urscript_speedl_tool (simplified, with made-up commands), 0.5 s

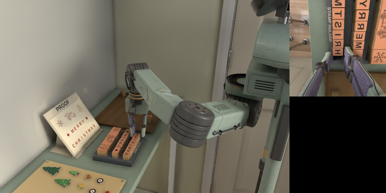R -24 588 940, 0 100 0, -96 0 26, 28. Base. Camera 633, 0 42 91, 100 0 0

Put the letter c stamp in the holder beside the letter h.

speedl(in_tool([-0.046, 0.024, -0.076, 0.00, 0.00, 0.08]), a=5)
rq_move(195)
set_base([0.000, 0.000, 0.000])
